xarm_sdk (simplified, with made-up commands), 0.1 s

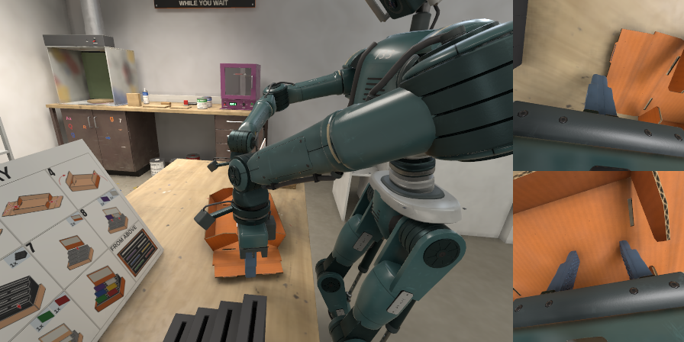R 445 20 15, 0 0 -100, 14 -99 0, 61. L 398 298 36, -1 -1 -100, 17 -98 0, 0. Base. Camera 372 702 399, 4 -93 -36, -100 -5 2
right.set_servo_cartesian([445.4, 20.4, 15.1, -179.8, 0.0, 7.9])
right.set_gripper_position(471)
left.set_servo_cartesian([398.1, 298.0, 35.8, 179.8, 0.4, 10.0])
left.set_gripper_position(0)
base.move(0.0, 0.0, 0.0)

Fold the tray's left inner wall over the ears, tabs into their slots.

right.set_servo_cartesian([445.3, 19.1, 32.1, -180.4, 0.3, -10.5])
right.set_gripper_position(762)
left.set_servo_cartesian([397.9, 302.3, 20.6, 179.7, 0.5, 10.0])
base.move(0.0, 0.1, 0.0)
